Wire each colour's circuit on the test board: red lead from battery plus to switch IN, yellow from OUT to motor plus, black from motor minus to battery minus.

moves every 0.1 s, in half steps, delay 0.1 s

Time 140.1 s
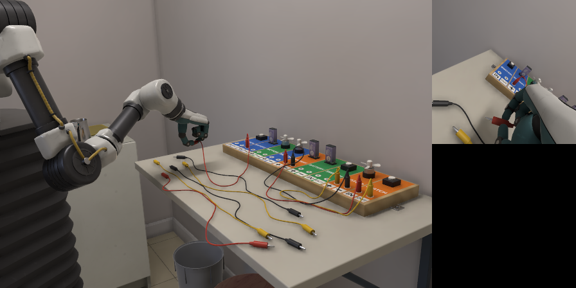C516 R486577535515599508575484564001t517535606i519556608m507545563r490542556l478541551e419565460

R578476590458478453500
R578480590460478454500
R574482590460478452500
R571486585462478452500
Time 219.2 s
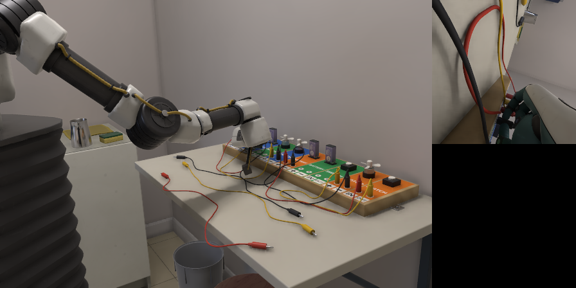C516 R529588550552542575418499557000t516537606i518557609m507545563r490543556l478542551e465543454

R497520495
hold
R498496500
hold
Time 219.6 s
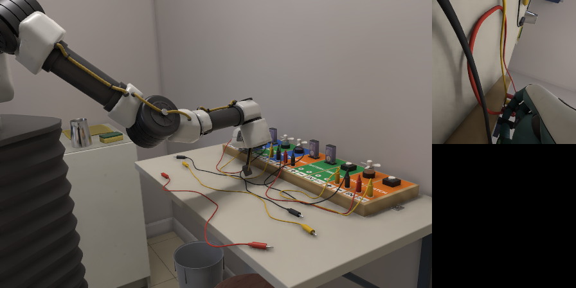C516 R529588550551543574418499557000t516537606i518558609m507545563r490543556l478542551e465543455

R498496500
hold
hold
hold
R496496497t504517490i504482488m500500501r500500501
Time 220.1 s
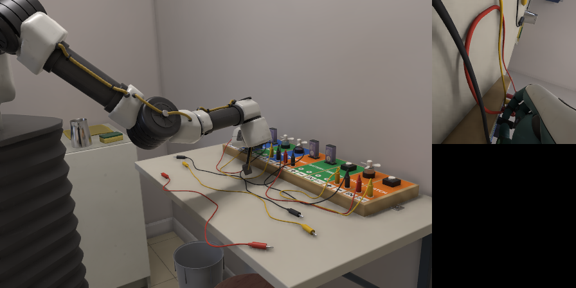C516 R529588550551543574418499557000t516537606i519558609m507545563r490543556l478542551e465543454

R495492495t503508495i502492493m500499505r500499502l501499503
R490482486500502502500t502496500i500504498m500501507r500499505l501497505
R484470479499502504500t501491502i499508499m500499509r500498505l500498504
R479454472500508510500t500490502i498508499m500499507l500499503
